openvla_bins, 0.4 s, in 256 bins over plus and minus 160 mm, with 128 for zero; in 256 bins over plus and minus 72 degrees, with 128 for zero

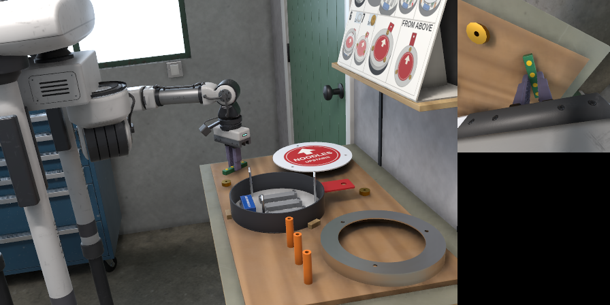R 18 38 1412, 10 93 36, -67 -20 71, 15. Base. Camera 564, -10 -93 -35

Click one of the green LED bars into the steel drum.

133 77 85 129 135 131 0 128 128 128
